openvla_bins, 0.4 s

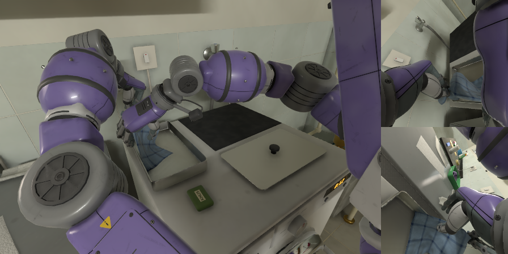R -138 34 507, -20 56 80, -90 22 -38, 37, tips 14 20 124, 22 73 126, 4 72 125, -13 72 122. L -180 -52 573, -21 76 61, -53 44 -73, 0, tips 14 -38 126, 21 -50 126, 4 -48 126, -12 -47 122. Base. Camera 376, -5 -87 -49

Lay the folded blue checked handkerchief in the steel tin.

125 142 161 141 126 136 97 128 128 128 128 127 127 128 128 128 128 128 128 128 128 128 128 128 128 0 128 128 128 128 128 128 128 128 128 128 128 128 128 128 128
